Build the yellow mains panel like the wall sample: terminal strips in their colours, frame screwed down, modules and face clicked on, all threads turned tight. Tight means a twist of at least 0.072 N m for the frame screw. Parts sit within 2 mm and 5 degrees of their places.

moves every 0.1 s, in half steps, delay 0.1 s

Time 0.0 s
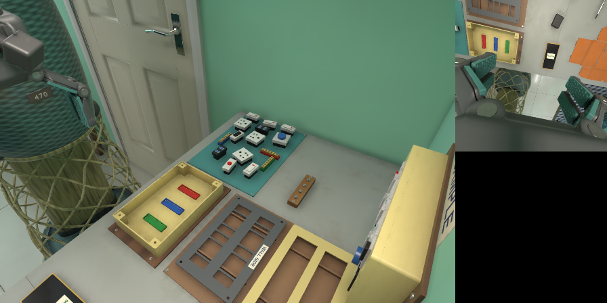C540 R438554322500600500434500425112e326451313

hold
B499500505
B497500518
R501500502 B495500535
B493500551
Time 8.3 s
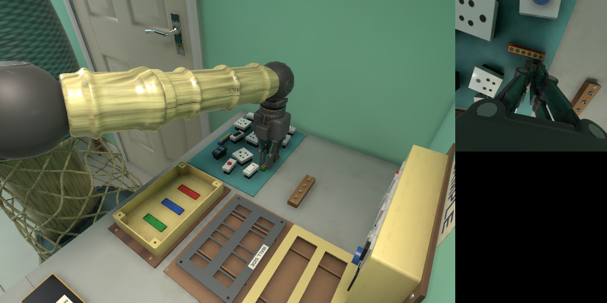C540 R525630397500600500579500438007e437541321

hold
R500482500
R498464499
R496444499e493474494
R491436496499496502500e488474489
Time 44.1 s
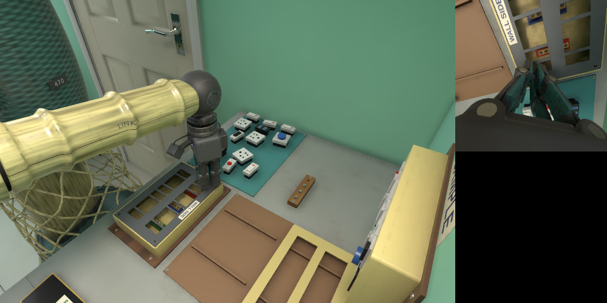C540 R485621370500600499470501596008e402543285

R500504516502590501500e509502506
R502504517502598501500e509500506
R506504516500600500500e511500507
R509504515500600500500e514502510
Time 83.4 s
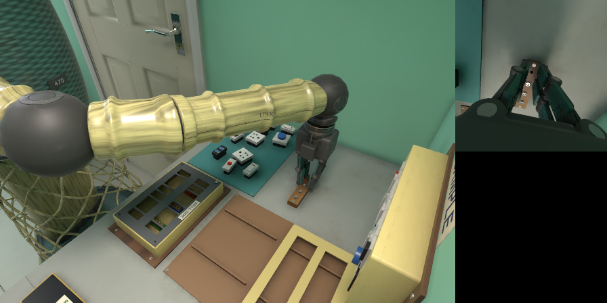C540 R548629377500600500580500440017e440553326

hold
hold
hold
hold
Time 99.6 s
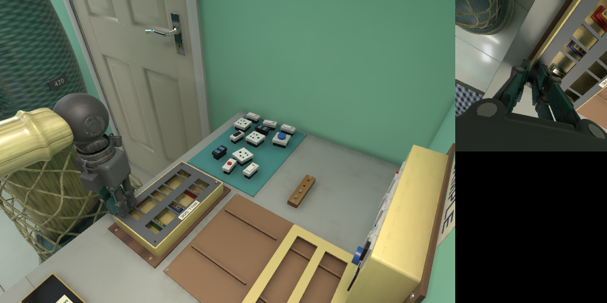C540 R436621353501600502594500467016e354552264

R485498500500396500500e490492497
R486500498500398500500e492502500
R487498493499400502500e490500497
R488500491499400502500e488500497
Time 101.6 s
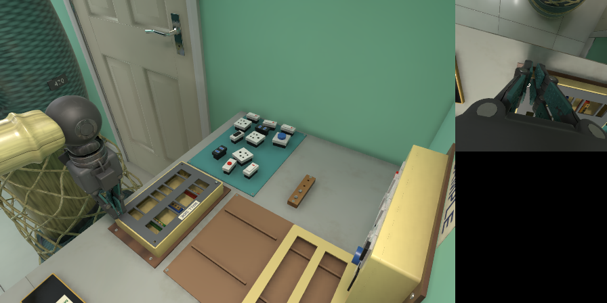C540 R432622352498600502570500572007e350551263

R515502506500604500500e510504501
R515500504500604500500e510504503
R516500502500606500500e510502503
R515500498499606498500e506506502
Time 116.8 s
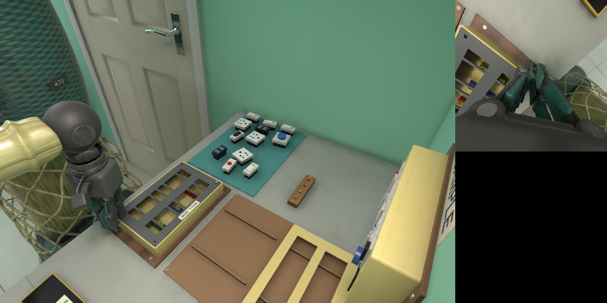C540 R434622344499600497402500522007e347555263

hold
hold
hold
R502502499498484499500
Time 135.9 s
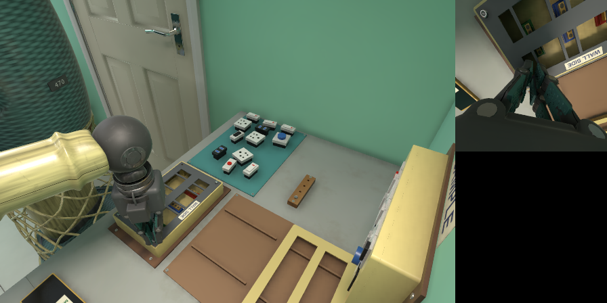C540 R458622335499600503599501515008e360550266

R514498493498604499500
R513498491498604499500
R511498490498604499500
R509498488498604499500
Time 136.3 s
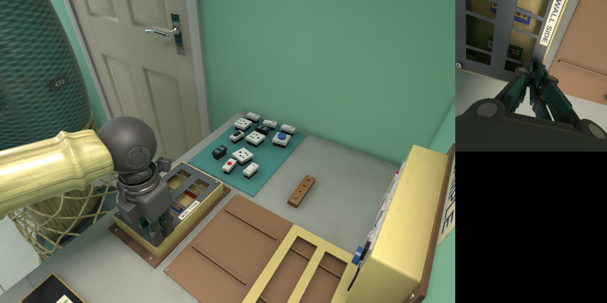C540 R462622334501600502575501434008e362547266

R505498487498602499500
R504498486498604499500
R500498485498604499500
R498498485498604499500
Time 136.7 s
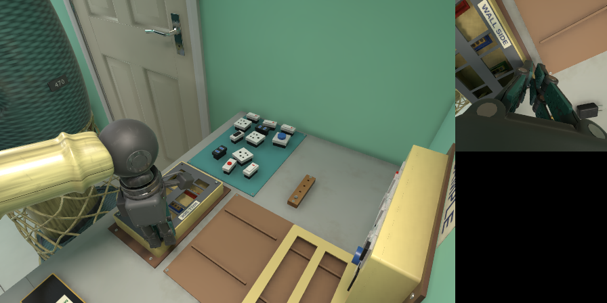C540 R463622331502600501517500401008e362544266

R493498486500604500500e482586489
R491498487500606500500
R487498486500620500500
R486498490498620499500
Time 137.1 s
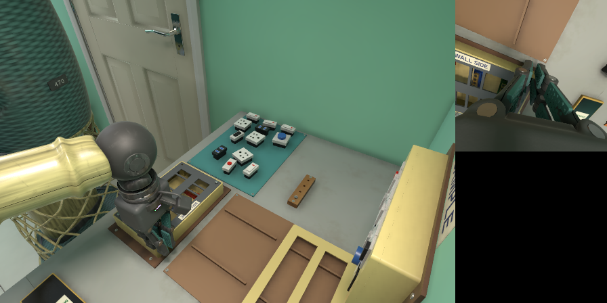C540 R462622328502600499440500420008e360550265

R485498494498608499500
R486498498498604499500
R485498500500604500500
R487498503500588500500
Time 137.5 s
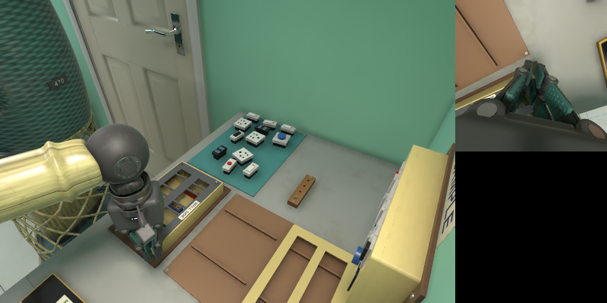C540 R459622326501600497400500492007e357550265

R491498504500568500500
R495498503499542502500
hold
R500498500500504500500
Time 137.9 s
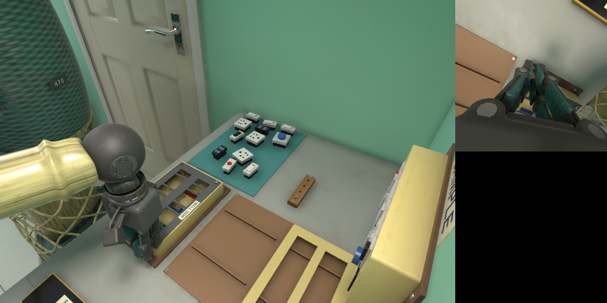C540 R457622326499600498409500542007e356549265

hold
hold
hold
hold
R504498499500474500510
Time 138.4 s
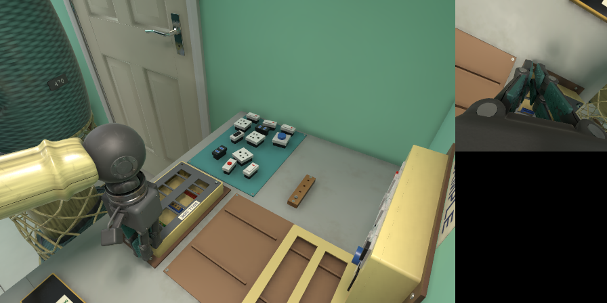C540 R457622326499600498410500544007e356549265

R509496498500446500508
R513494499500424500500e508502502
R512496501500408500500e506502502
R514500504500400500500e508496502
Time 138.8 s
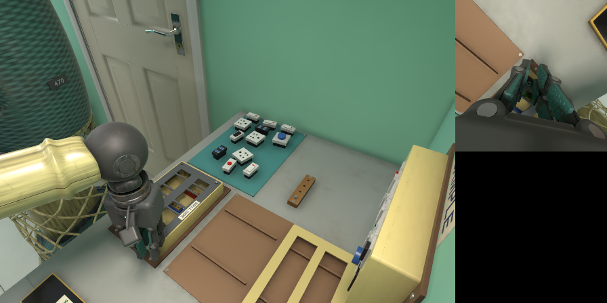C540 R458621326500600498401500511016e357548265

R515498506500398500500e512500503
R513498507500396500500e510500503
R512500509500396500500e510500503
R509500513500396500500e510502503
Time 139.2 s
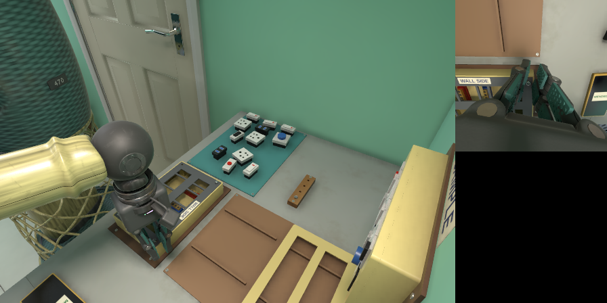C540 R461621327501600498420500440016e359548265

R506500516500396500500e508498502
R506498516500396500500e508496502
R502498515500396500500e506500502
R498500516500396500500e504502501
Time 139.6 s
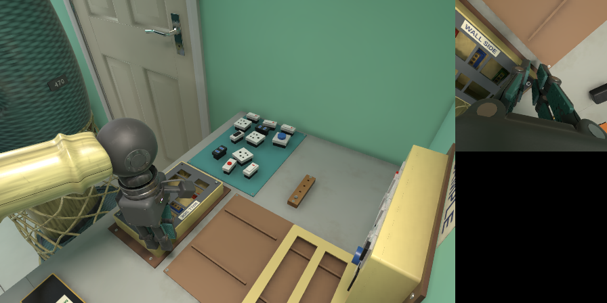C540 R463621330502600500496500400016e361548266

R494502515500396500500e502500501
R492500514500396500500
R490498514500398500500e498498499
R489498512500396500500e498508499
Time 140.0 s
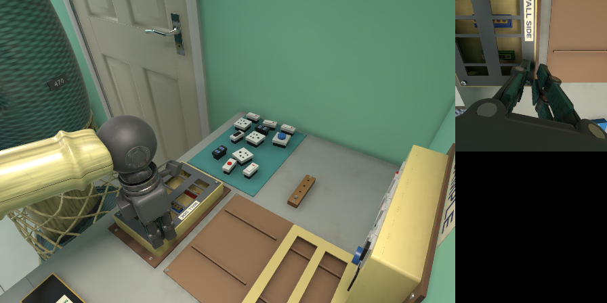C540 R462621333502600501560500420016e362547266

R487500509500396500500e496502499
R486500505500396500500e494496498
R485500502500396500500e490502497
R484500500500398500500e488502497
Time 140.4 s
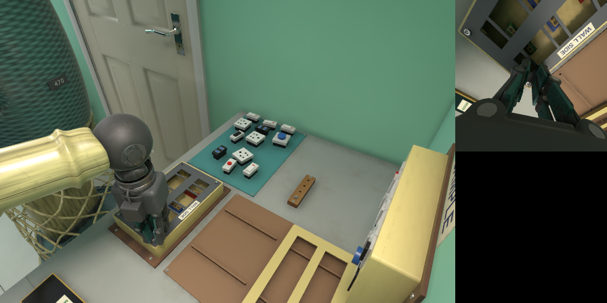C540 R459621335501600502600500494016e361548266

R485500496499400502500e492502498
R487498495499400502500e492498498
R489500493500400500500e490498497
R490502491500400500500e490502497
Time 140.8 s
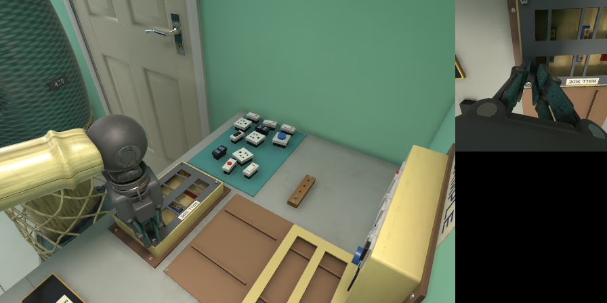C540 R456621334498600502582500557016e359548265

R493502488500400500500e490498497
R495504486500400500500e490504497
R497500487500406500500e492502498
R499500489499422502500e498498499
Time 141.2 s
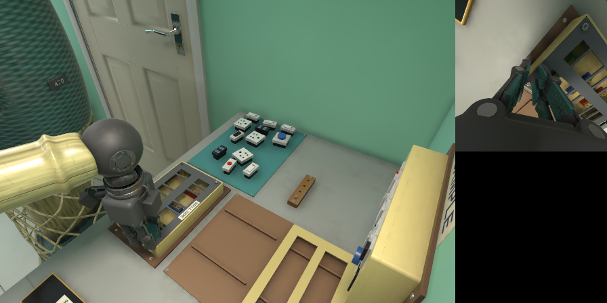C540 R455622331498600500521500598016e356548265

R501500496499454502484
R501500502500504500500
R500502508500550500500
R501500513500580500500e506504502
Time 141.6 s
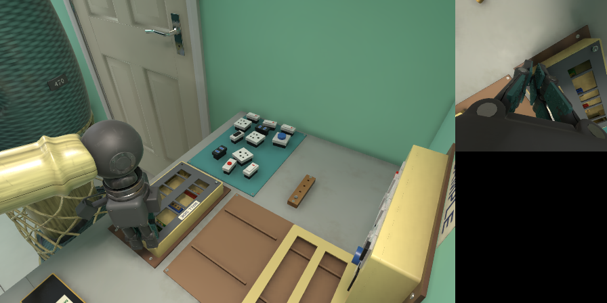C540 R454622330498600500495500600008e356548265

R502500515500596500500e506504502
R505500514500600500500e508502502
R507500512500600500500e510502503
R510500511500600500500e510502503
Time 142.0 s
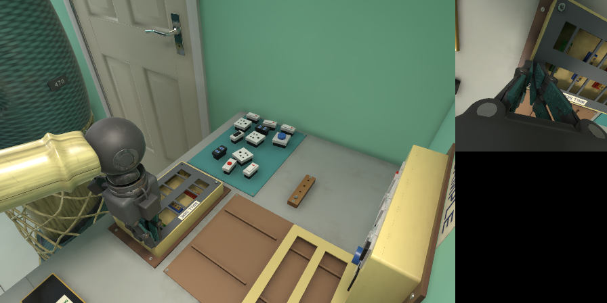C540 R455622333498600501561500580007e358548265

R512500509500600500500e512502503
R513500507500600500500e510502503
R515500504500600500500e510498503
R516500502500602500500e510500503
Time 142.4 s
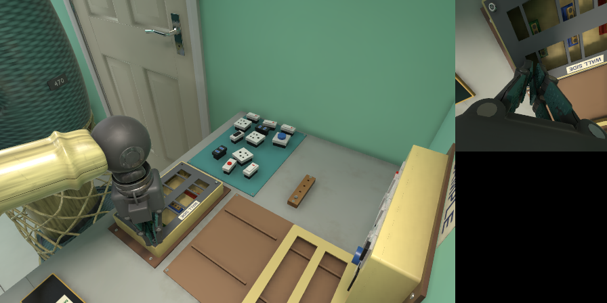C540 R458622335499600503599500517007e360548266

R515500498501604498500e504502501
R514500495499604498500e502504501
R512500493498604499500e504504501
R513500491498604499500e504498501
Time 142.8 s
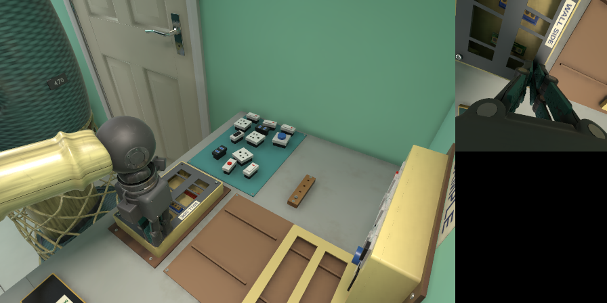C540 R461622334501600502587500451007e361548266

R509500488501604498500e501498502
R507500487499604498500e498500499
R504500486498602499500e498500499
R502500486500604500500e496500499
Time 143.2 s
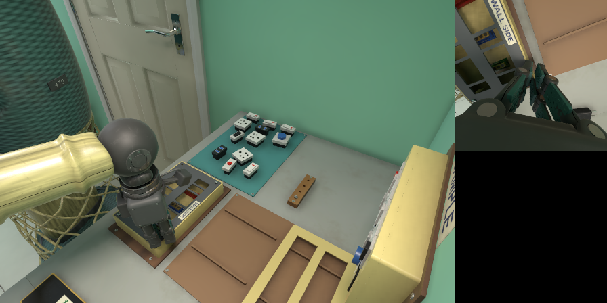C540 R463622331502600501518500402007e361549266

R500500485498604499500e494500498
R495500486498604499500e494502498
R493500488498604499500e492500498
R490500489498604499500e490496497
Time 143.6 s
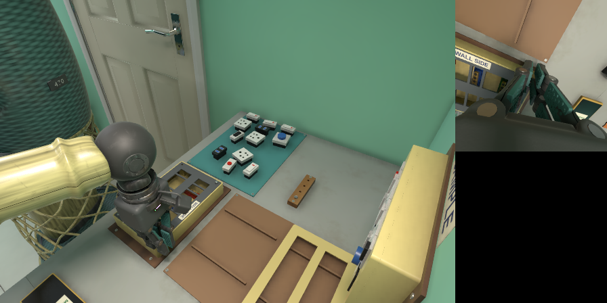C540 R462622328502600499444500417007e360549266

R488500491498604499500e490502497
R487500493498604499500e490500497
R486500496500604500500e490500497
R486500498500602500500e490502497
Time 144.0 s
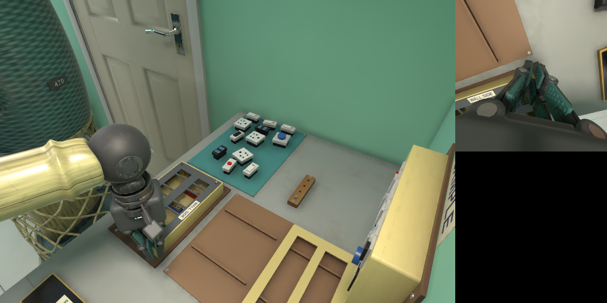C540 R459622326501600498402500480007e358549265

R487500501498590499500e494502498
R489500501498574501500e498504499
R493500502499546502500
hold
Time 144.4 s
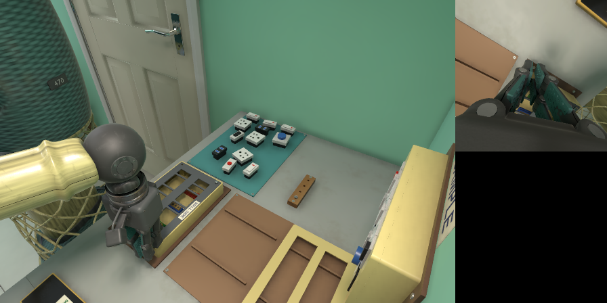C540 R457622327499600498408500540007e356549265

hold
R502498499500476500510
R507496498498448499508
R511496499498422499500e506496502
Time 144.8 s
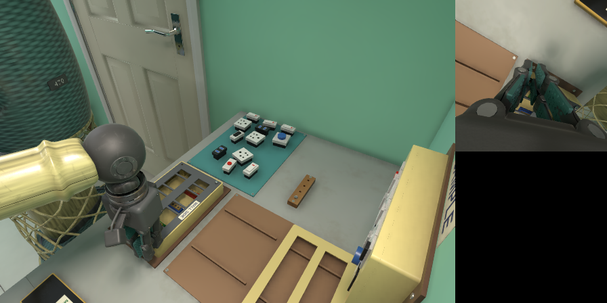C540 R457622326499600498407500538009e356549265

R514496502499406502500e512498503
R516498502499400502500e514500504
R515498506500398500500e512502503
R513500507500398500500e510500503
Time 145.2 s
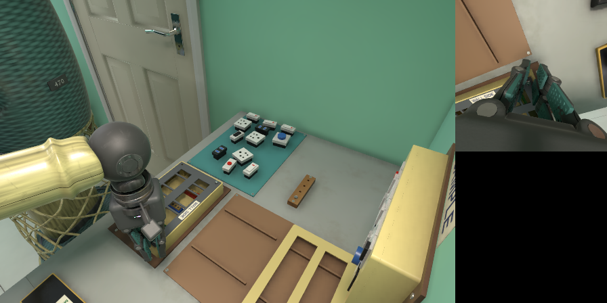C540 R460621326501600497403500474016e358548265

R512498509500396500500e510500503
R511498513500396500500e510498503
R508500517500396500500e510498503
R504500516500396500500e508498502
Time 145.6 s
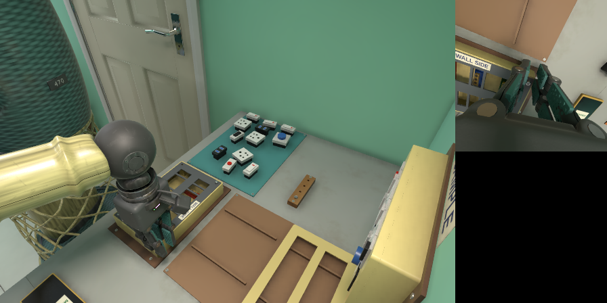C540 R463621329502600499458500409016e360548266

R500500515500396500500e504502501
R498498516500398500500e502498501
R496500515500396500500e502498501
R494498515500396500500e502502501
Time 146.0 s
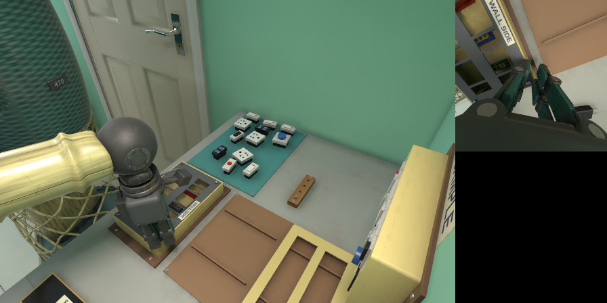C540 R463621331502600501524500403016e361548266

R490500514500396500500e500502500
R487500511500396500500e496500499
R488500507500396500500e494496498
R486500505500398500500e492498498
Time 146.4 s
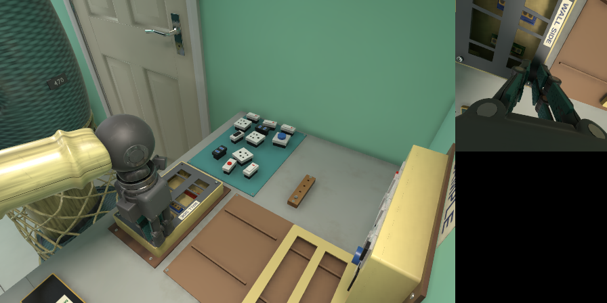C540 R460621334501600502590500457016e361548266

R485498502500396500500e490500497
R485498500499398502500e494500498
R486500498499400502500e494500498
R487502495500400500500e490502497
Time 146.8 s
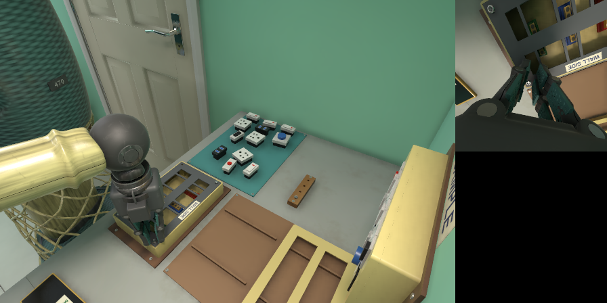C540 R457621334499600502595500532016e360548266

R488500491500400500500e488502497
R488502491500400500500e488502497
R492502490500400500500e490502497
R495502486500400500500e492498498
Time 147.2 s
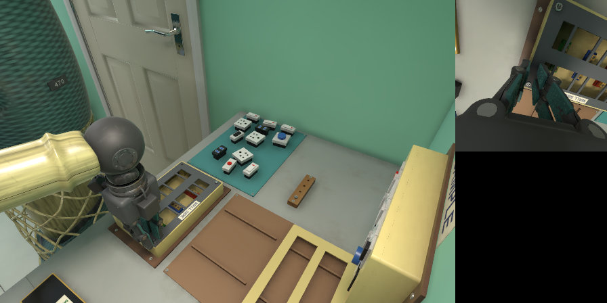C540 R455622333498600501556500583016e357548265

R497504487499408502500e496500499
R499502489499422502500e498502499
R499502496499452502485
R499502502500504500500
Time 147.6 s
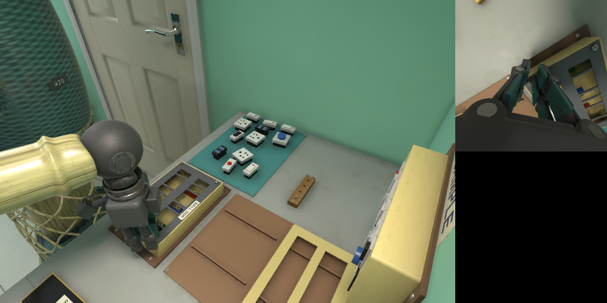C540 R454622330498600500487500599015e356548265

R500502508500550500500
R501502513500580500500e506502502
R502502515500596500500e508506502
R507502514500600500500e510502503
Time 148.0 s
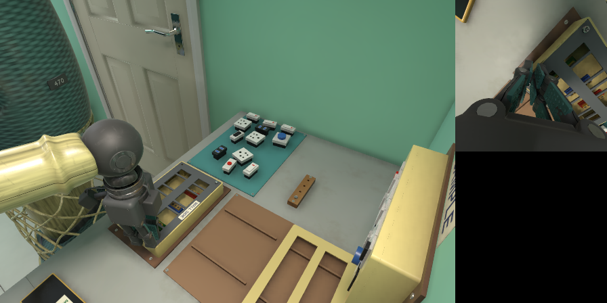C540 R454622332498600501527500596008e356548265

R509502513500600500500e512502503
R512502511500600500500e512502503
R512502509500600500500e512500503
R515502506500602500500e510500503
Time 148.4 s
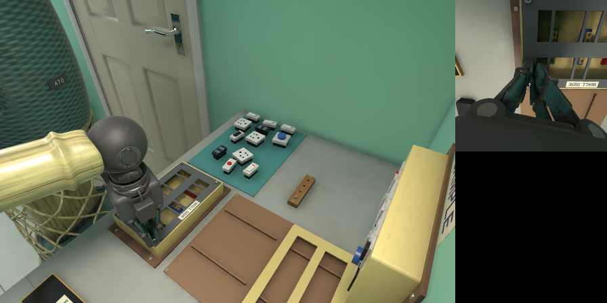C540 R456622334499600502585500553008e359548265

R515502504500604500500e510500503
R516502500501604498500e506504502
R515502498501604498500e504500501
R514502495501604498500e502504501
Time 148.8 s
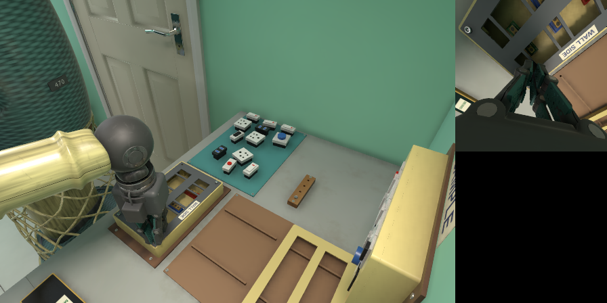C540 R460622335500600502598500478008e361548266

R512502493500602500500e504502501
R511500490500604500500e502500501
R509500488501604498500e498502499
R505500487501606498500e494502498
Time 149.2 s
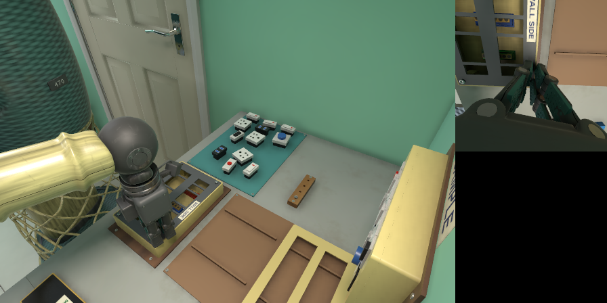C540 R462622333502600501555500416008e362548266

R504500485500604500500e496500499
R500502485500604500500e494502498
R498500485498604499500e494502498
R495500486498604499500e492500498
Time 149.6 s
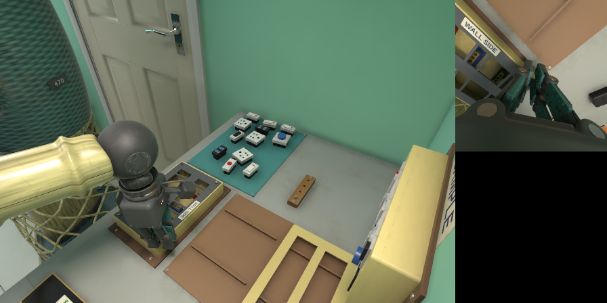C540 R463622330502600500480500402008e361549266

R493500488498604499500e492500498
R490500489498604499500e490500497
R488500491498604499500e490502497
R487500495498604499500e492502498
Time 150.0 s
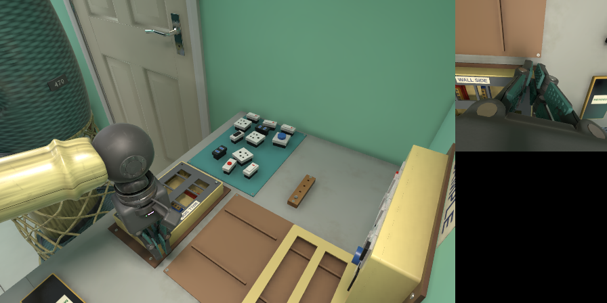C540 R461622327501600498417500444008e359549265

R485500496498604499500e490500497
R485502500498604499500e492502498
R487502501500592500500e492502498
R489502503500572500500e494502498
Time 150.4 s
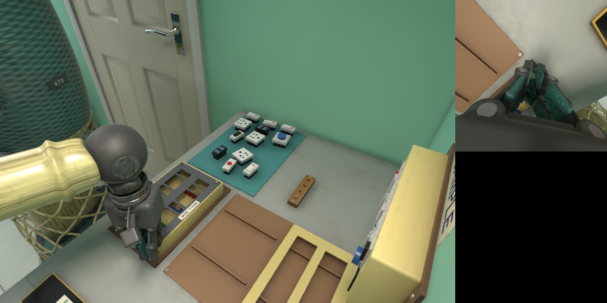C540 R458622326500600498400500509008e357549265

R493502502499544502500
R498500501499518502500
hold
hold
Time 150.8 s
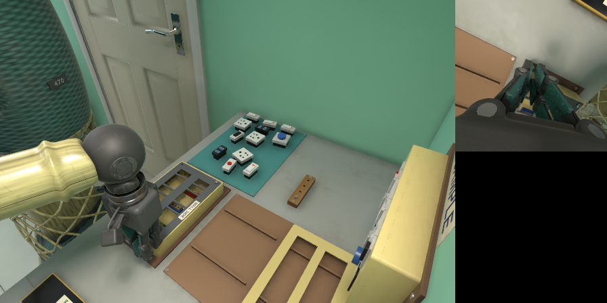C540 R457622327499600498410500544008e356549265

R504500499498474499510
R509498498498446499508
R511496499500424500500e506500502
R515494500500410500500e508502502
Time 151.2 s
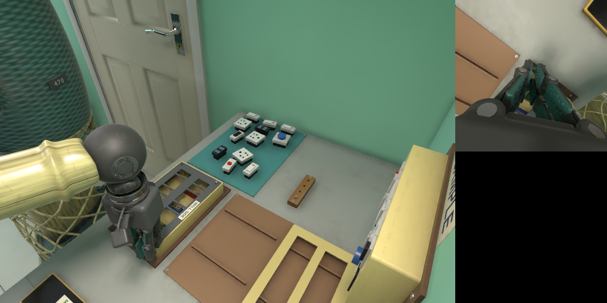C540 R457622326500600498403500526008e356549265

R514494502498402499500e508496502
R515496506498396499500e512496503
R514498510500396500500e512502503
R512500511500398500500e510498503
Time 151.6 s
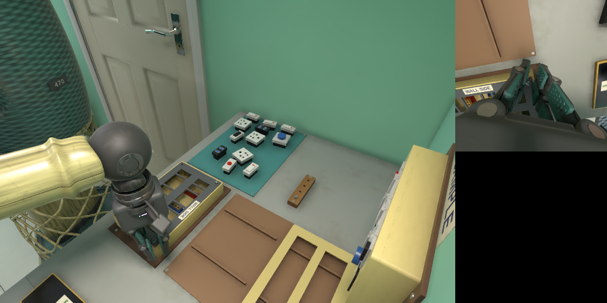C540 R461621327502600498415500447016e358549265

R510502511500396500500e508498502
R507498514500396500500e508498502
R504498516500396500500e508504502
R502500517500396500500e508504502
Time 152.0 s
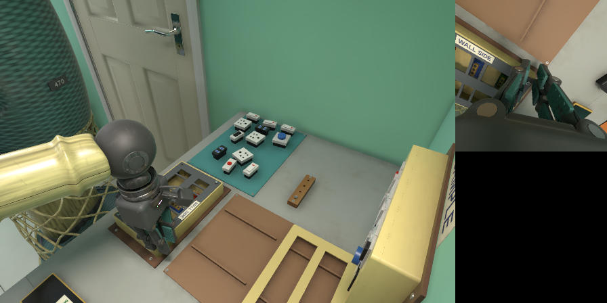C540 R463621329503600499467500406016e360548266

R500502516500396500500e506500502
R496500515500396500500e502496501
R492498514500396500500e500498500
R490498514500396500500
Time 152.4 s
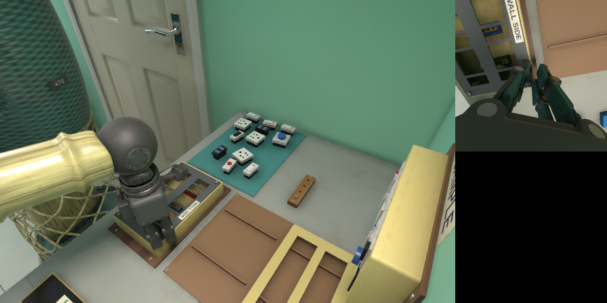C540 R463621332502600501543500410016e361548266

R489500512500396500500e498500499
R487500509500396500500e496504499
R484500504500396500500e492502498
R483500502500396500500e490500497
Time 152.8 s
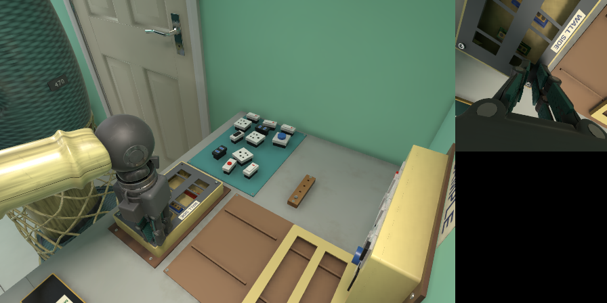C540 R460621335501600503597500475016e361548266

R484500500500398500500e490502497
R486500496500400500500e490502497
R489500495500402500500e492500498
R489500493500402500500e490498497
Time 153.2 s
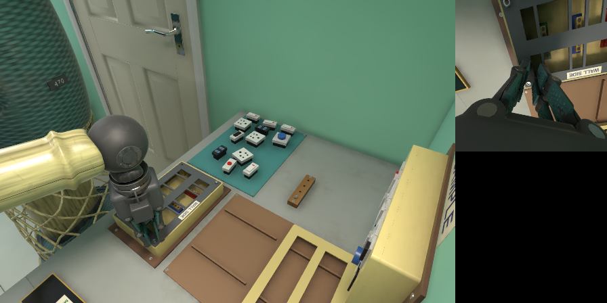C540 R457621334499600503591500541016e359548265

R490500489500400500500e490498497
R491502487500400500500e490502497
R495504488500400500500e492502498
R497504489500406500500e494500498
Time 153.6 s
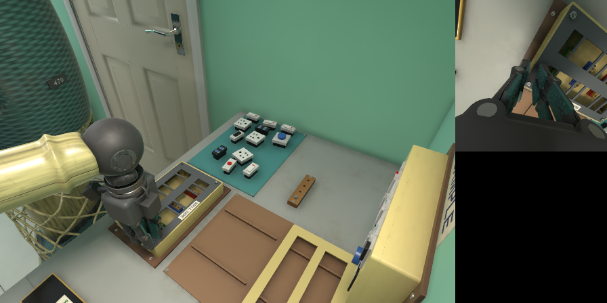C540 R455622332498600501539500592016e357548265

R499504489499422502500e498500499
R500504494499454502484e502500501
R499504502499504502500
R497504510500548500500
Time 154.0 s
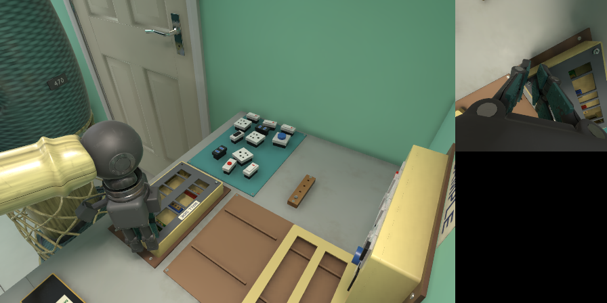C540 R455622330498600500486499599013e356548265

R501504513498580499500e506502502
R502504515499596502500e512506503
R507504514499602502500e514504504
R509504515500602500500e512502503
